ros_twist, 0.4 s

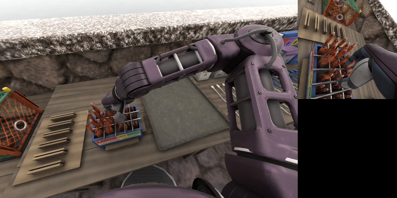R 331 114 202, 0 0 -100, 40 92 0, 23, tips 13 15 105, 12 64 106, 5 36 62, -9 34 55, -19 34 49. Base. Head -1 50. Camera 128 -4 522, 64 -2 -77, -3 -100 0

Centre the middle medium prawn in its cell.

twist: {linear: {x: 0.001, y: 0.000, z: 0.040}, angular: {x: 0.00, y: -0.02, z: 0.07}}
gripper: {position: 0.022}
thumb: {thumb_x: 0.000, thumb_y: 0.003, thumb_z: 0.000}
index: {index_x: 0.000, index_y: 0.000, index_z: 0.000}
middle: {middle_x: 0.000, middle_y: 0.000, middle_z: 0.000}
ring: {ring_x: 0.000, ring_y: 0.000, ring_z: 0.000}
little: {little_x: 0.000, little_y: 0.000, little_z: 0.000}
cmd_vel: {linear: {x: 0.000, y: 0.000}, angular: {z: 0.000}}
head: {pan: 0.00, tilt: 0.00}
